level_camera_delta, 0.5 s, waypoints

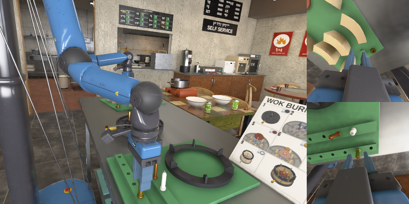R -9 324 396, 0 100 0, 45 0 -89, 36. L -175 264 1278, 0 100 0, -23 0 -97, 23. Base. Camera 1226, 2 27 96, 100 -7 0

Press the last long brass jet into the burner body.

R500535501500501500464 L500500500 B500500500
